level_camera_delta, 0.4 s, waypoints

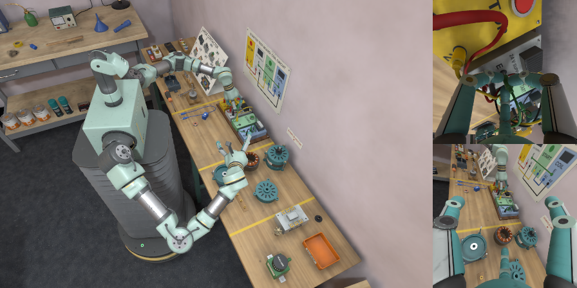R 85 918 714, 9 34 94, 99 11 -13, 142, tips 0 -82 147, 71 41 147, -71 41 147. L 119 1150 1194, 33 93 -17, 82 -19 54, 11, tips 0 15 132, 11 -5 140, -12 -6 131. Base. Camera 1220, 0 78 62, 100 0 0

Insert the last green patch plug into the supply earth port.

R500500500 L499508499500499500489t500488492i501498502m513512487 B500500500
